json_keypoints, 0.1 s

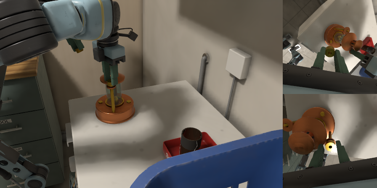R 490 6 175, 0 0 -100, 60 -80 0, 31. L 369 139 240, 39 -15 -91, 70 -59 40, 24. Base. Camera 553 -681 537, 5 85 -52, 100 -6 -1
{"right": {"points": [489.6, 5.9, 295.1, 474.4, 26.2, 175.0, 505.4, -14.8, 175.2]}, "left": {"points": [322.2, 156.9, 348.9, 384.5, 126.3, 248.6, 353.9, 152.1, 231.2]}, "base": [0.0, 0.0, 0.000]}

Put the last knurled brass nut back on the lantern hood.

{"right": {"points": [489.4, 5.6, 294.1, 466.3, 16.0, 174.0, 513.2, -4.9, 174.2]}, "left": {"points": [322.1, 157.2, 348.9, 380.6, 129.7, 246.5, 357.4, 149.1, 233.3]}, "base": [-0.1, -0.1, 0.000]}
